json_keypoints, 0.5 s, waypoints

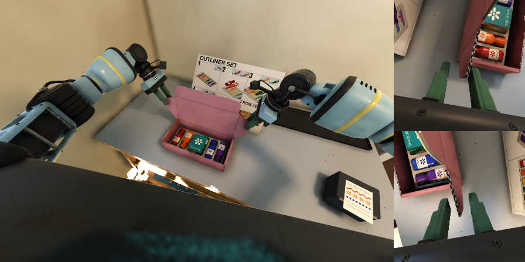R 525 -102 174, 6 37 -93, 98 -19 -1, 28. L 603 257 166, -10 -53 -84, -98 19 0, 28. Base. Head 12 51. Camera 121 16 590, 61 13 -78, 21 -98 0
{"right": {"points": [517.2, -146.2, 285.3, 501.5, -97.5, 174.2, 548.3, -106.8, 173.7]}, "left": {"points": [614.9, 320.6, 266.8, 579.0, 261.6, 165.7, 626.5, 252.5, 165.7]}, "base": [0.0, 0.0, 0.000], "head": [0.213, 0.896]}

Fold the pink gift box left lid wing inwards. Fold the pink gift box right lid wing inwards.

{"right": {"points": [517.0, -146.2, 285.2, 514.9, -100.2, 173.9, 534.6, -104.1, 173.7]}, "left": {"points": [614.7, 320.6, 266.8, 592.6, 258.9, 165.8, 612.6, 255.1, 165.8]}, "head": [0.211, 0.895]}
